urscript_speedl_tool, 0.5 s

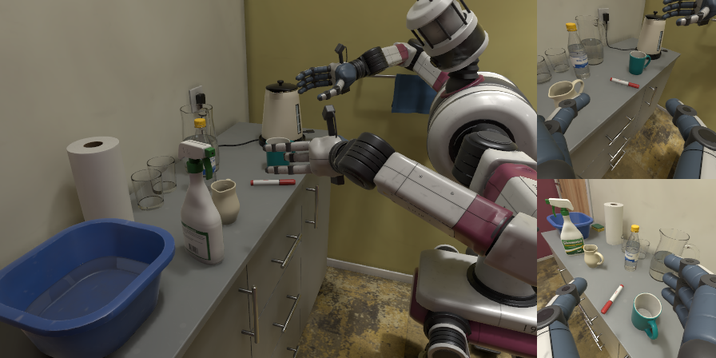R 121 267 1180, -87 26 -41, -46 -14 88, 94, tips 0 -59 145, 23 53 146, 0 53 146, -23 53 146. L 88 320 808, -28 29 91, 96 0 30, 94, tips 0 59 145, 23 -102 129, 0 -53 147, -23 -102 129. Camera 758, -1 43 90, 100 2 0

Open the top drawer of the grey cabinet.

speedl(in_tool([-0.150, -0.153, 0.100, 0.08, -0.43, -0.49]), a=5) # right
rq_move(136) # right
set_thumb([0.000, 0.026, -0.002]) # right
set_index([0.000, -0.038, -0.001]) # right
set_middle([0.000, -0.038, -0.001]) # right
set_ring([0.000, -0.038, -0.001]) # right
speedl(in_tool([-0.006, -0.008, 0.160, 0.34, -0.43, -0.35]), a=5) # left
rq_move(134) # left
set_thumb([0.000, -0.022, 0.000]) # left
set_index([0.000, 0.000, 0.000]) # left
set_middle([0.000, 0.037, 0.000]) # left
set_ring([0.000, 0.000, 0.000]) # left
